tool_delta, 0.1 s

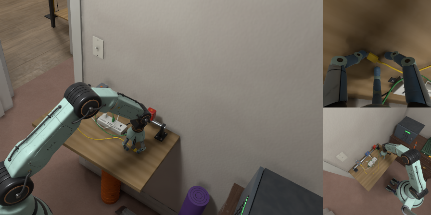R 38 1132 914, -5 100 3, -82 -6 57, 47, tips 0 -37 147, 25 15 148, -25 14 149. Base. Camera 1150, 11 67 73, 99 -16 0

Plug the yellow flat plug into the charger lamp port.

R500500500500500500486t500501499i490494500m511494500
